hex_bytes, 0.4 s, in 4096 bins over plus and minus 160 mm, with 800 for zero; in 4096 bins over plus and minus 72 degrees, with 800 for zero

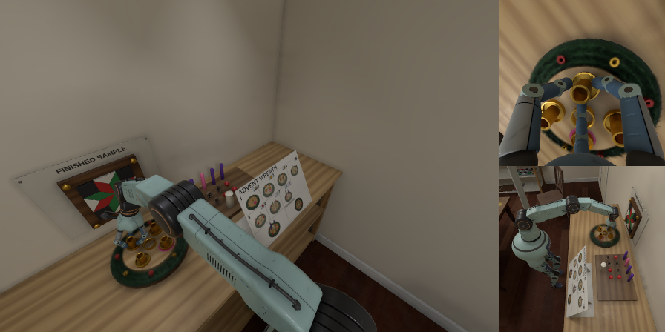R -482 709 436, -22 95 -20, 43 28 86, 35, tips 0 -25 147, 23 13 146, -22 12 147. Base. Camera 782, 0 60 80, 100 0 0

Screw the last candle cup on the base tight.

8008008008068002C9C0F800800800800800800800800800800800800
